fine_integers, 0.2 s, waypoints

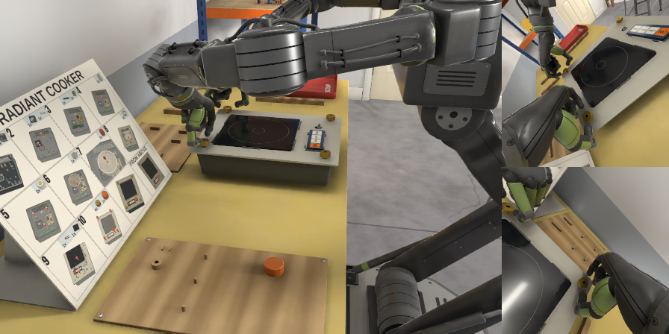R 499 -113 75, -1 -1 -100, 98 19 -1, 21, tips 17 21 107, 17 72 108, 6 44 72, -10 40 63, -22 40 56. L 507 101 76, 0 1 -100, 15 99 1, 21, tips 17 -22 106, 17 -72 108, 6 -43 72, -10 -41 63, -22 -40 56. Base. Camera 230 984 506, 16 -87 -47, -98 -18 0
49891,-11290,7492,-19947,-24229,188,2141,1662,2137,10659,1666,7185,10781,621,4371,7207,-985,4024,6343,-2172,4014,5610,50703,10119,7636,-2311,-31297,-163,2064,1652,-2184,10636,1661,-7194,10773,637,-4301,7224,-987,-4072,6302,-2212,-3992,5615,0,0,0

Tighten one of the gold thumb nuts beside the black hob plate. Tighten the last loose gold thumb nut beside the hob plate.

50069,-11252,7534,-14889,-27585,121,2065,1668,2161,10665,1673,7180,10785,572,4380,7368,-994,4012,6494,-2169,3990,5803,50652,10135,7696,3672,-31171,-37,2051,1671,-2124,10695,1650,-7175,10765,637,-4356,7351,-987,-4074,6489,-2164,-3987,5774,-13,5,2
